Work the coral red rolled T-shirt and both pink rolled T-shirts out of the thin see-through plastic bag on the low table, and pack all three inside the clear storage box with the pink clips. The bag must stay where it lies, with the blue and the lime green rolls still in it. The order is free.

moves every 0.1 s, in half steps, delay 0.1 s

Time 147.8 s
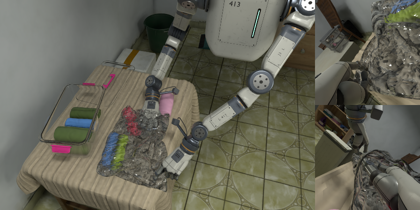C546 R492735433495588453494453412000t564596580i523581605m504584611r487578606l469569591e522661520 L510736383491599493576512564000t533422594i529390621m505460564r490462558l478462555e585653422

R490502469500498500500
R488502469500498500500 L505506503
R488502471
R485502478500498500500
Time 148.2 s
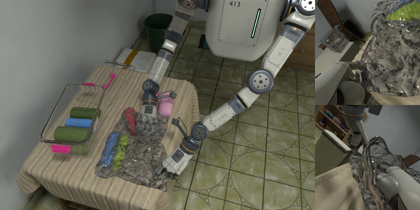C546 R490735426495588453495453412000t564596580i523581605m504584611r487578606l469569591e518663516 L509736384490599492576512564000t532422594i529390621m505460564r490462558l478462555e585653422

R482502486500496500500 L504508501
R479502495
R478504501500496500500 Li501504502
R476504503
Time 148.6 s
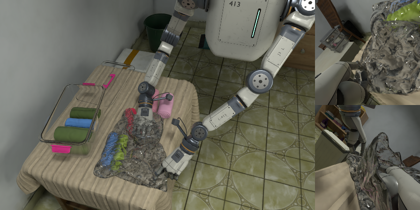C546 R486735424496588453497453412000t564596580i523581605m504584611r487578606l469569591e514664512 L509736383490599492576512564000t532422594i528390621m505460564r490462558l478462555e584653423

R478504503500498500500
R484504502502498500500 L506506503
R490502499
hold
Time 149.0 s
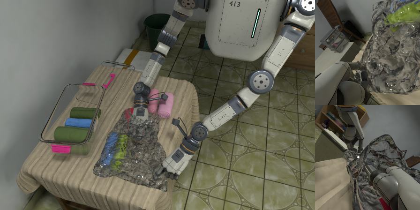C546 R482736425497588453498453412000t564596580i523581605m504584611r487578606l469569591e511664511 L510736383490599492576513564000t532422594i529390622m505460564r490462558l478462555e585653422

hold
Li500504501
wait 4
R499502504 L504508501i500505502
R495502509
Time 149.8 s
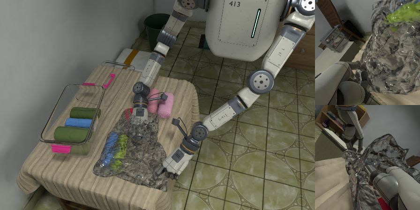C546 R482736425497588453498453412000t564596580i523581605m504584611r487578606l469569591e510664511 L510736384490599493576512564000t532422594i529389621m505460564r490462558l478462555e585653422

R492500515
R489500522
R487500524
R487502526l499500500
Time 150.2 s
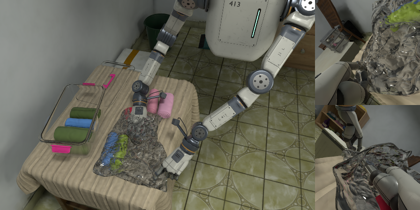C546 R480736428497588453499453412000t564596580i523581605m504584611r487578606l469569591e510663512 L509736383490599492576513564000t532422594i529390621m505460564r490462558l478462555e585653422

R488502528
R488502528
R490500528l500499500 L505506503
R492500527500502500500
